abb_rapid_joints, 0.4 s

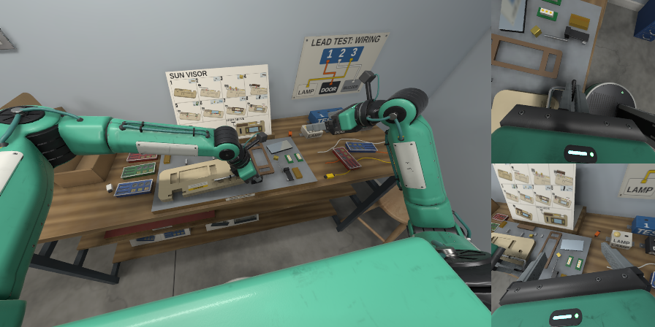R joints 19 48 12 127 -114 85 4, 553 -367 235, 73 35 -59, 43 -90 0, 110. L joints 94 14 -104 107 85 -49 -171, 481 -132 81, 4 -47 -88, -100 -8 0, 7. Torso joints 620. Base. Head -12 48. Camera 132 -18 559, 65 -14 -74, -20 -98 0
T_ROB_R: MoveAbsJ [19.1,48.3,11.7,127.2,-114.2,85.1,3.7], vmax, fine, tool0;
T_ROB_R: g_MoveTo 110.0;
T_ROB_L: MoveAbsJ [93.8,13.9,-103.6,106.7,84.9,-49.1,-170.7], vmax, fine, tool0;
T_ROB_L: g_MoveTo 6.9;
Set_torso [620.3];
Set_base [0.0,0.0,0.0];
Set_head [-11.8,47.9];

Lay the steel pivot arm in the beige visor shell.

T_ROB_R: MoveAbsJ [18.9,48.2,11.8,127.2,-114.3,85.0,3.5], vmax, fine, tool0;
T_ROB_L: MoveAbsJ [93.5,13.9,-104.2,106.6,84.3,-48.6,-170.4], vmax, fine, tool0;
T_ROB_L: g_MoveTo 0.0;
Set_torso [622.2];
